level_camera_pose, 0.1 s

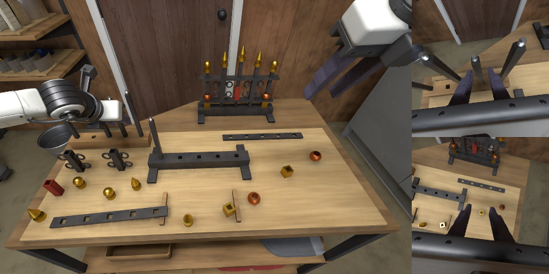R 230 204 324, -5 91 42, 99 0 12, 44. L -281 409 470, -3 77 64, 100 0 5, 38. Base. Head -3 46. Camera 528, 0 72 70, 100 0 0
R557551331495591542599500512044 L430602367497577564600500505038 B500500500 E500500

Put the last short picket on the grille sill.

L430602367497576564600500505000 E501500
